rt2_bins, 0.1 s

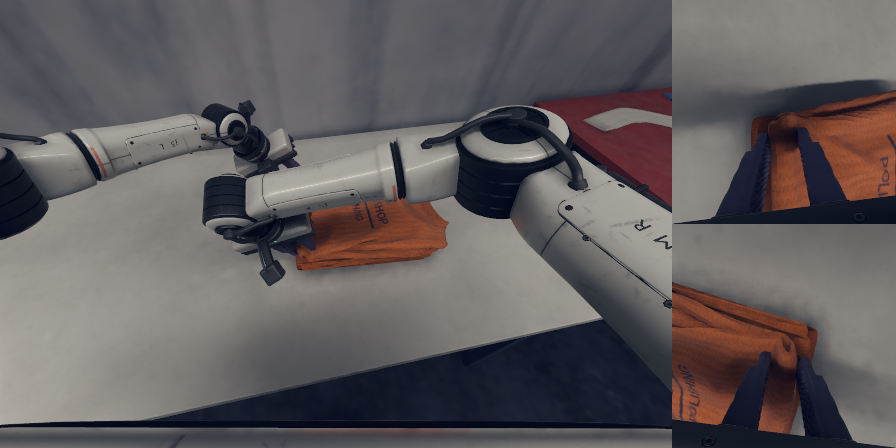R 461 73 85, 36 -22 -91, -14 95 -29, 30. L 675 103 84, 39 -36 -84, 13 -89 44, 30. Base. Head 0 52. Camera 145 0 562, 62 0 -78, 0 -100 0

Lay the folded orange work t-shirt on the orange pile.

0 128 130 128 129 127 128 179 128 129 128 129 128 128 179 128 128 128 128 128
